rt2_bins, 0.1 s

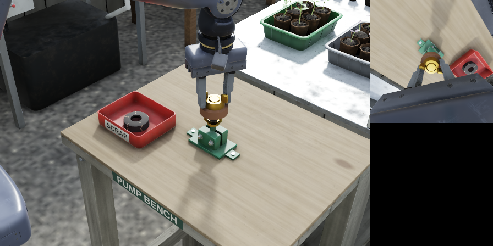R 559 -165 121, 0 0 -100, -92 39 0, 43. Camera -41 -776 711, 52 61 -61, 76 -65 0

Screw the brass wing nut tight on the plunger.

0 128 128 128 128 128 128 70
